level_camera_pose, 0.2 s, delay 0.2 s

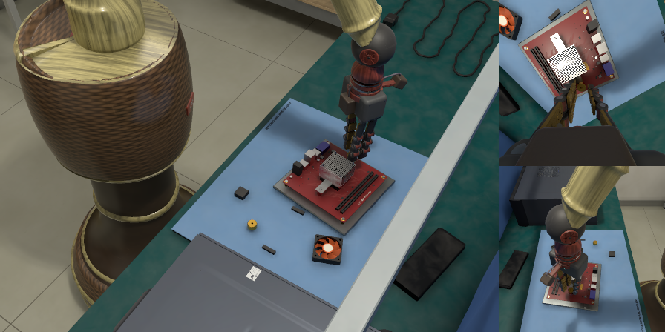R 228 903 834, 1 100 0, -40 0 92, 25. Camera 997, 0 76 65, 100 0 0
R557726458501600500460500592025

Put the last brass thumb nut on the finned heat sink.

R550714453501600500433501574033
